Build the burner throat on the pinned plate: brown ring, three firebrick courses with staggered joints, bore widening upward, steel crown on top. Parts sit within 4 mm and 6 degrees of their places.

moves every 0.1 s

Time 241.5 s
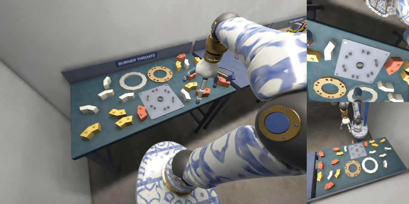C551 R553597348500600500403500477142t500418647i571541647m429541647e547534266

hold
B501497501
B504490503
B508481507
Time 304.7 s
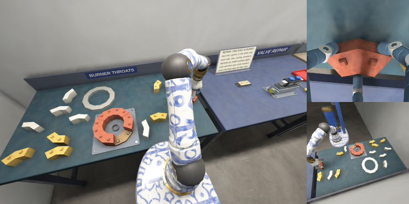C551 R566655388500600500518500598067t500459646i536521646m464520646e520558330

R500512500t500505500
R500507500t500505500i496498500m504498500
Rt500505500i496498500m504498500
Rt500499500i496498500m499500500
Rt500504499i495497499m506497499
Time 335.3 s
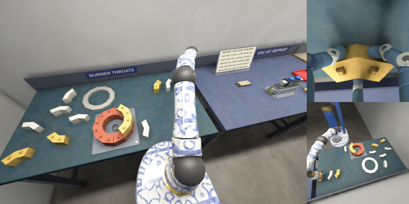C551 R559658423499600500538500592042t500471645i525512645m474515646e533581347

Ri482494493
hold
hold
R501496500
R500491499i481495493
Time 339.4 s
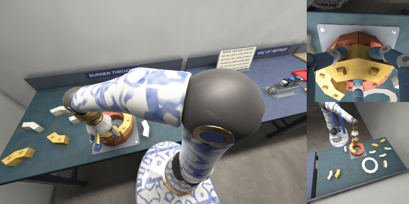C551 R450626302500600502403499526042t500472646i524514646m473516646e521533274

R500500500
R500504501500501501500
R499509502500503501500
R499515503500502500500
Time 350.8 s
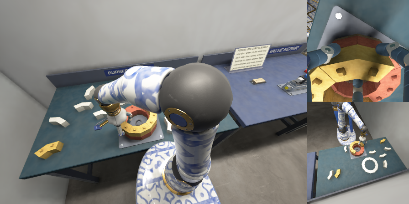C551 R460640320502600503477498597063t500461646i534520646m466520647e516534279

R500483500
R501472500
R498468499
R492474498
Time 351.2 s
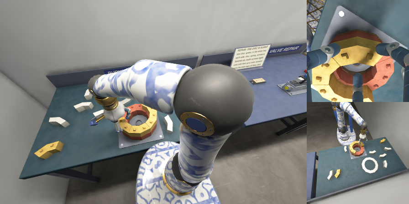C551 R459629320501600503477497597063t500461646i534520646m466519647e520533277

R482485496500498501500
R469496493500496502500
R458503490500496502500
R450507489500495502500
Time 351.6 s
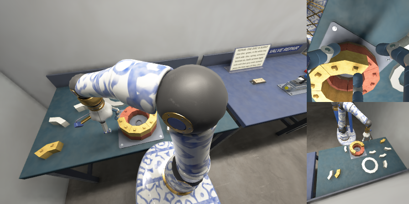C551 R445627317499600503472497596063t500461646i534520646m466519647e514535278

R447509488500494503500
R446511488500494504500e463512503
R446512487500495504500
R446512487501494504500
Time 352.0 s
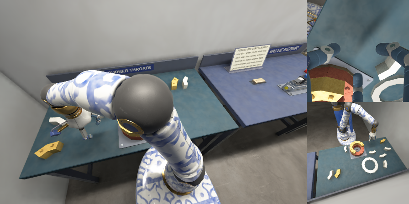C551 R421632311495600503464496593063t500461646i534520646m466519647e498540280

R446512488501494504500
R446511488501494504500
R446511487500495504500
R447512488500495504500
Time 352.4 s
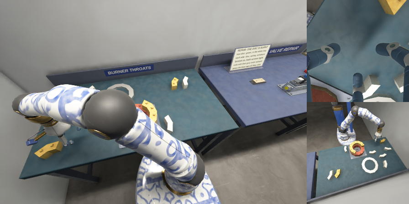C551 R401636306491600503458494590063t500461646i534520646m466519647e481550282

R446512488501494504500
R446512488501494504500
R447512488501494505500
R451512488501495504500
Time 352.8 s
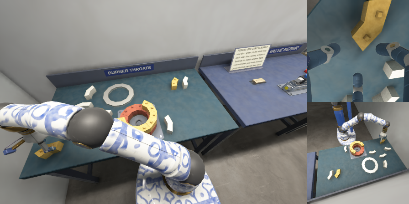C551 R375642300486599502450491586063t500461646i534520646m466519647e465566282

R458512490501496503500
R471511494501497503500
R484508497501498503500
R493503499
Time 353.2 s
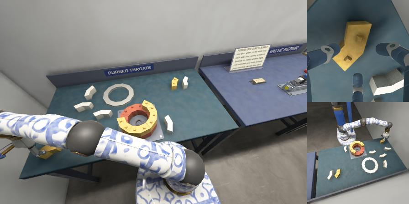C551 R365646297483599503447489584063t500461646i534520646m466519647e456581282

hold
hold
hold
hold
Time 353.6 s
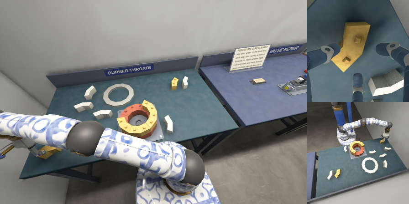C551 R364646298483598503447488584063t500461646i534520646m466519647e455582282

R501504500
R501509500t500501501i499499501m501500500
R501514500t500503500i496497500m505497499
R500516500t500502500i499499500m502499500
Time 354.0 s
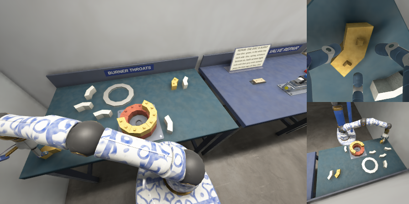C551 R365651298483598503447488584058t500463647i532519647m468518646e456582282

R500517500t500505500i496497500m504497500
R500516500t500505500i496498500m504498500
R500512500t500505500
R501507500t500505500i496498500m504498500
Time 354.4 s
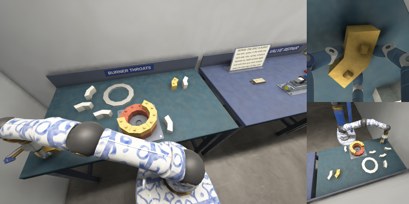C551 R365657297483598503447488584049t500467647i529517646m472516646e455583282

R500503500t500499500i496498500m504498500
R500501501t500499500i496497500m500499500
Rt500505498i496497498m505497498
Rt500513496i489493495m511493495
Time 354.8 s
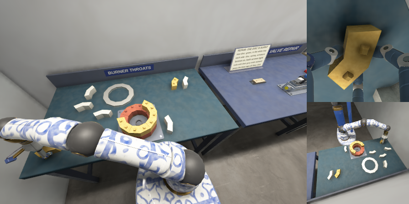C551 R365657298483598503447488584046t500468646i526515646m474515646e455583282

R501499500t500519494i483489492m518489492
R502495500499499500500t500518494i482488492m518488492
R504490502i484488492
R513485507500497500500m515487493
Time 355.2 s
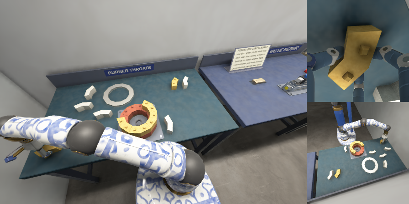C551 R366656298483599502446489584042t500469646i524515645m477515645e456582283

R523482513500495499500i485488493
R535479519500493499500
R542479523499491498500
R547479525499490498500
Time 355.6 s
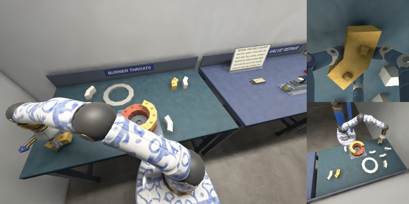C551 R381647307484599500436490576041t500469646i523515645m477515645e466566287

R547480525499490498500
R547479525499490498500i486487493m514487493
R547479526499489498500
R547479526499489498500
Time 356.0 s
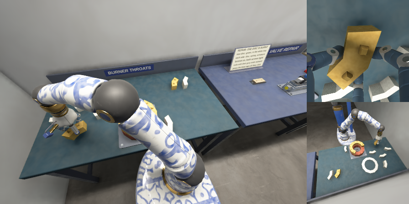C551 R402639318485599497425491565042t500469647i523514645m477514645e481552292

R547480526499490498500
R548480526499490498500
R548480526499490498500i487487493m514487493
R547480525499490498500
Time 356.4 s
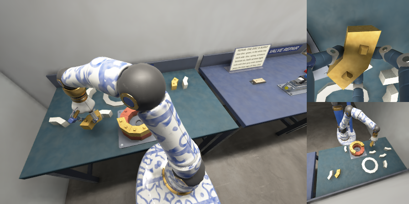C551 R419632327487599494417492555042t500469647i524514645m477514645e496544294

R547482525499489498500
R546485526499489498500i487487493m513486493
R546487526498490498500
R543491524498491498500
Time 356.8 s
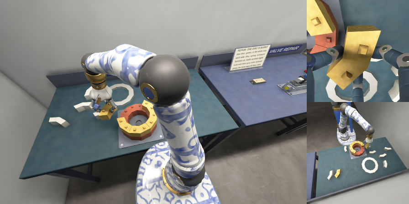C551 R442625339490599491408495540042t500468647i524514645m477514645e507540294

R539496521499492499500
R528502516499494499500i488487494
R517507510499496499500
R508506505500498499500
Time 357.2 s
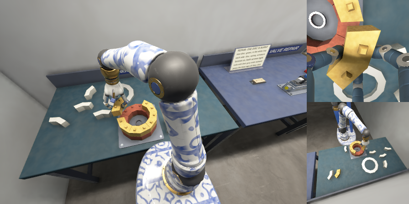C551 R452626345492599489405496532042t500468647i524513645m477513645e511539296

hold
Rt500519493m512486494
hold
R500500500
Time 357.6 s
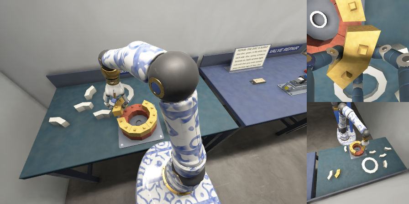C551 R453627345492599489405496532042t500468647i524513645m476513646e511539296

R500503499501500501500
R501508498502500502500i489487494m512486493
R502513498
R503518498
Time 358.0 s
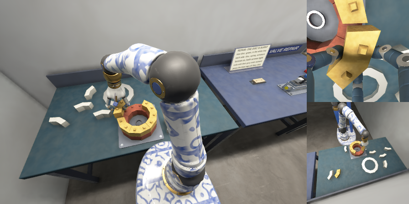C551 R453631345490599491405494532042t500468647i524513645m476513646e511539295

R504519499
R504517499e496502500
R503513499i490486494m511486493
R501509499
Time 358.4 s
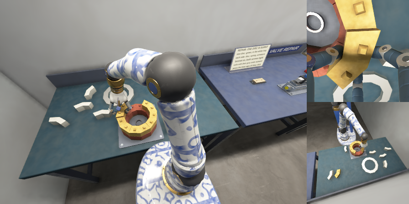C551 R454638344490599491405494532042t500468647i524513645m476513646e510539296

R501506500
R501505499t500515495i492492497m509491496
R501503499t500505499i497497499m503496499
Rt500499500i500501500m499500500
Rt500499500i501500500m499500500
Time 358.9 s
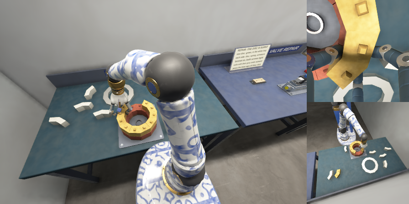C551 R455640344490599491405494532045t500466647i525514646m476514646e509540297

R500501500t500499500i502501500m498501500
Rt500498500i502501500m498501500
Rt500495499i506503500m493504500
Rt500493499i508504500m491505500
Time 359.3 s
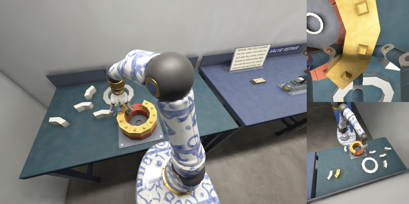C551 R455641344490599491405494532053t500462647i529516646m472516646e509540297

Rt500496500i507504501m493504501
Rt500499500
R500495500t500501500
R501488500
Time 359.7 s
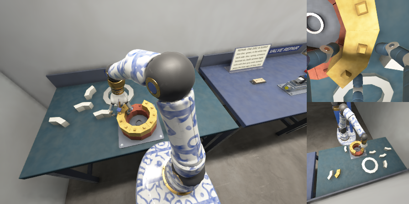C551 R455640344490599491405494532063t500459647i534519647m466519647e509540297

R501475501t500501500
R503463502i500501500
R510465508
R518476517501500500500
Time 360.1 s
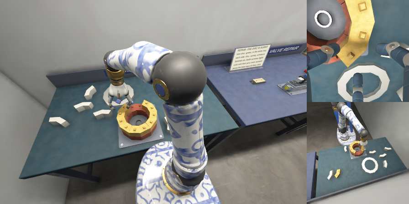C551 R458626347490599491405493532063t500460647i534520647m466519647e513538293

R527490526501499499500
R535500533
R539506536501500499500
R541509537502500499500
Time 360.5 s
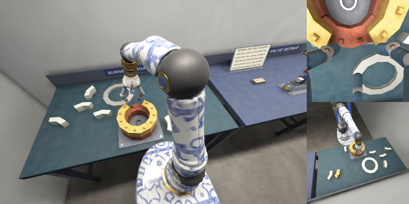C551 R473626361491599493405494531063t500460647i534520647m466519647e515538297

R541510537502499498500
R540510538
R540510538502500498500
R540511537502500498500
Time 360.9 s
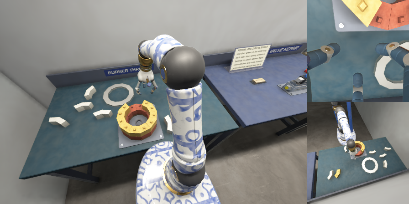C551 R490631378493600494405495530063t500460647i534520647m466519647e517542306

R540511537502500498500
R541511538
R541510537502499498500
R540510537
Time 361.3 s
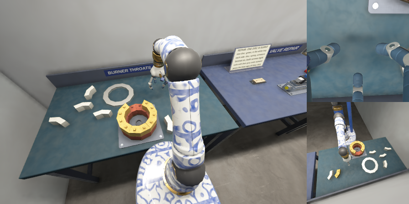C551 R506635392495600496404497529063t500460647i534520647m466519647e520548318

R539510537502499498500
R540510538
R540510537502500499500
R539511537503500499500
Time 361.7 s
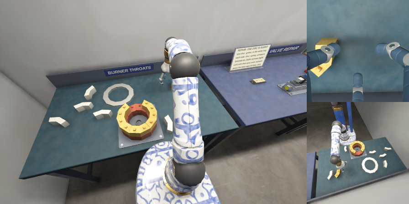C551 R525640411497600498404498528063t500460647i534520647m466519647e526559331

R537512535503499498500
R534513532
R525512525
R515511516501500499500
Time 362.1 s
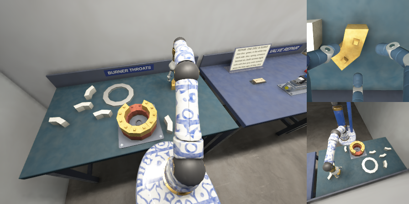C551 R538645422498600499404499527063t500460647i534520647m466519647e533573342

R507506507
R502502502
hold
hold
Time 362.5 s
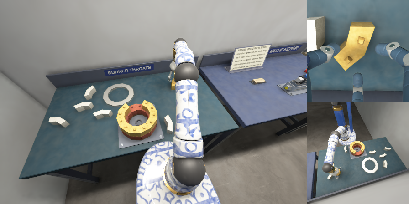C551 R540646424499600500404499527063t500460647i534520647m466519647e533576344

hold
hold
R500504501
R501508502501501500500m501500500
R501513502t500504499i495497499m505497499
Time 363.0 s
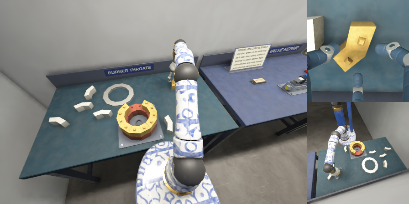C551 R540649425499600501404499528062t500461647i534520647m467519647e533576344

R500515500t500502500i498499500m502499500
R500517500t500505500i496497500m504497500
R500516500t500504500i496498500m504498500
R500512500t500504500
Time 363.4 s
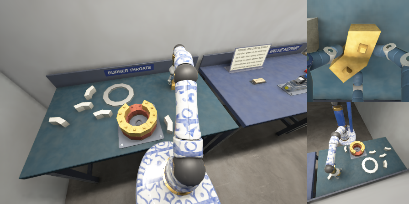C551 R540656425499600500404499528051t500466646i529517646m471517646e533577345

R500507500t500504500i496498500m504498500
R500503500t500504500i496498500m504498500
Rt500499500i496498500m504498500
Rt500502499i497498499m503498499
Rt500509497i490493496m510493496
Rt500516495i483489492m517489492
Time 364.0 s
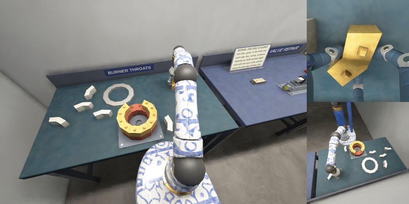C551 R540657425499600501404499528045t500468646i525515646m475515646e533578345

R499495499t500517494i482488491m519488491
R497489497500501500500i483489492m517488492
R490484491500504500500t500517494i485489493m515488492e490484492
R483482484500508500500
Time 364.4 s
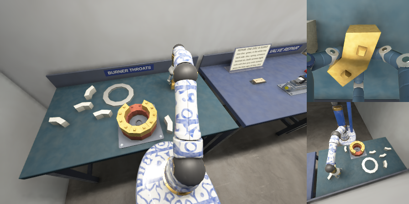C551 R538654423499600501405499531040t500469646i522514645m478514645e531575343

R474480477500512500500i486489493
R469479471499515500500
R465478468499516500500
R464478468499516500500i487488494m514487493
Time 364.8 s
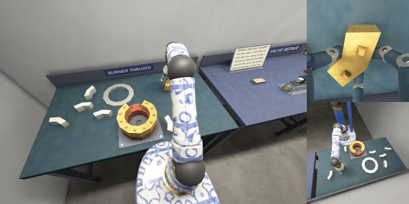C551 R525645411499600501413499550040t500469646i522514645m478514645e524561333

R464478468499516500500
R464478468499516500500
R464478468499516500500
R464478467499516500500m513486492
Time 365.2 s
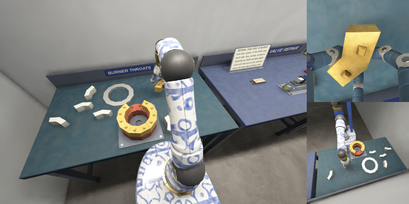C551 R510636398500600500428499569040t500468646i523514645m478514645e517550320

R463478467499516500500
R464479468499516500500
R464481468499516500500
R464484468499516500500i488487493m513486493
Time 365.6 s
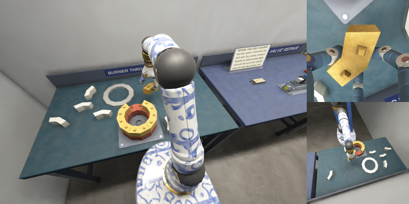C551 R494628383500600500446500584040t500468646i523514645m478514645e513543307

R464487468499516499500
R465489469499516499500
R467494471499515500500
R471498474499513500500m512485493
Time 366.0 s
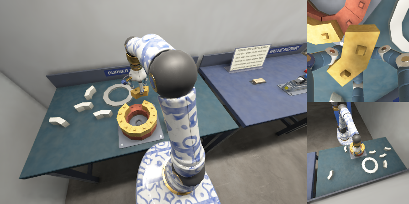C551 R479623370501600499468501595041t500468646i523513645m478513645e511540298

R479504481499509500500
R486508488499506500500
R494506495
hold
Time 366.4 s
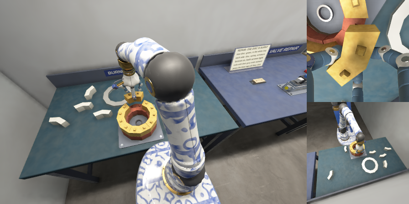C551 R472626364501600498477502597041t500468646i523513645m477513645e509540296

Ri489488494m512486493
hold
R500500500
R500505499499501501500
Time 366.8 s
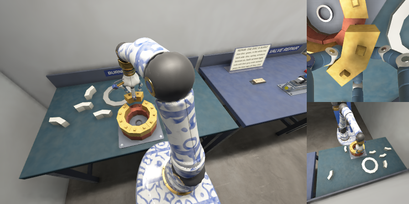C551 R472626364501600498477502597041t500468646i523513645m477513645e509540296

R500511498498502501500
R501516498i490487494m511485493
R501519497
R501519496
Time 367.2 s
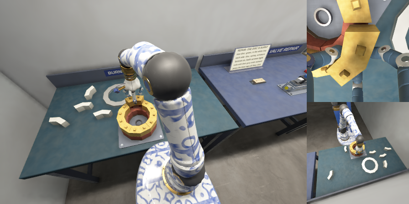C551 R472633363500600496479504598041t500467646i523513645m477512645e508541298

R501517497
R501514497
R500510498t500519493i491488495m510486493
R500506498
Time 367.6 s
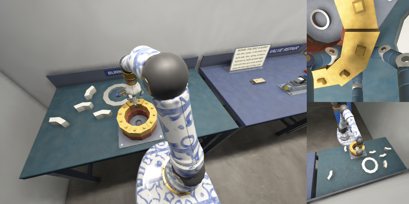C551 R473640361500600496479504598041t500467646i523513645m477512645e507541299

R500504499t500514495i492492496m509491495
R500503499t500505499i498497499m503496499
Rt500499500i500501500m499500500
Rt500499500i501501500m499500500
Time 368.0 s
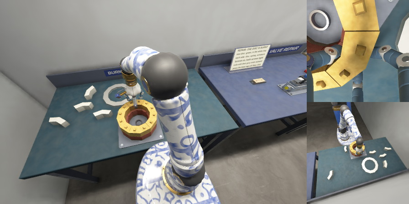C551 R473641361500600496479504598044t500465647i523514645m476513646e507541299

R500501500t500498500i502500500m498500500
Rt500498500i502500500m498501500
Rt500495500i507503500m493504500
Rt500494500i508505501m491505501
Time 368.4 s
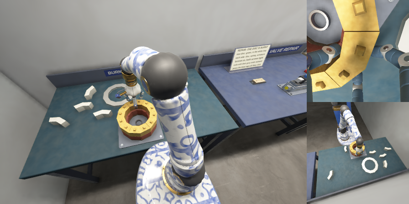C551 R473641361500600496479504598049t500463647i526514645m474515646e507541299

Rt500496500i507505501
R501499500t500501500i505503501m496503501
R501494500t500502500
R500488500t500502500i498499500m502499500
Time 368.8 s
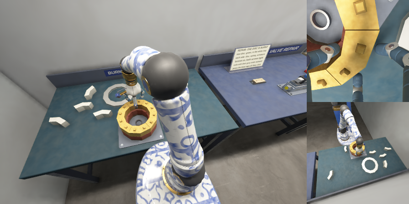C551 R473639361500600496479504598061t500461647i533519647m467519647e507541299

R500476500t500505500i496498500m504498500
R501467500t500505500
R505471503500498500500t500501500i499500500m501500500
R510482508500496500500t500505498i494496498m507496498
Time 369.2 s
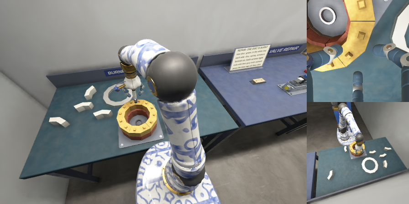C551 R474628362500600497477503597054t500464647i530517646m470517647e510539296

R521493516500492500500t500502500i499499500m501499500e502501504
R532501524501488500500t500505499i495497499m505497499
R539506529501485500500t500500501i502501501m498501501
R543508532501484500500
